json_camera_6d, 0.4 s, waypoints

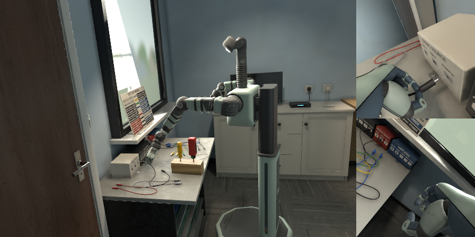R 232 -34 2230, 3 100 9, -95 0 33, 9, tips 15 24 90, 14 55 92, 5 37 62, -8 34 56. L -207 298 1708, -36 86 35, 14 -32 94, 0, tips 14 -30 91, 16 -44 92, 6 -37 54, -9 -36 48. Base. Camera 739, -8 -96 -25
{"right": {"position": [0.232, -0.034, 2.230], "rotation": [-0.325, 0.098, -0.941, -0.945, 0.001, 0.327], "gripper": 0.009, "thumb": [0.015, 0.024, 0.090], "index": [0.014, 0.055, 0.092], "middle": [0.005, 0.037, 0.062], "ring": [-0.008, 0.034, 0.056]}, "left": {"position": [-0.207, 0.298, 1.708], "rotation": [-0.923, -0.385, 0.002, 0.138, -0.325, 0.936], "gripper": 0.000, "thumb": [0.014, -0.030, 0.091], "index": [0.016, -0.044, 0.092], "middle": [0.006, -0.037, 0.054], "ring": [-0.009, -0.036, 0.048]}, "base": [0.000, 0.000, 0.000]}

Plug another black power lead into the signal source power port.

{"right": {"position": [0.233, -0.034, 2.230], "rotation": [-0.332, 0.096, -0.938, -0.943, 0.001, 0.334], "gripper": 0.009, "thumb": [0.015, 0.024, 0.090], "index": [0.014, 0.055, 0.092], "middle": [0.005, 0.037, 0.063], "ring": [-0.008, 0.034, 0.057]}, "left": {"position": [-0.211, 0.301, 1.711], "rotation": [-0.922, -0.388, 0.004, 0.142, -0.327, 0.934], "gripper": 0.001, "thumb": [0.015, -0.035, 0.089], "index": [0.016, -0.040, 0.089], "middle": [0.006, -0.037, 0.055], "ring": [-0.009, -0.036, 0.048]}, "base": [0.000, 0.000, 0.000]}
